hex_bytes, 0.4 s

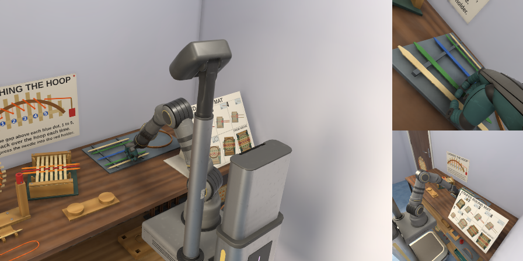R -211 977 1554, 0 100 0, -67 0 74, 1, tips 15 28 90, 16 47 91, 6 37 60. Base. Camera 990, 4 46 89, 100 -8 0

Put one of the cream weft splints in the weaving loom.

80280E6DE800800800FFF8008008008008008008018027CA800800800
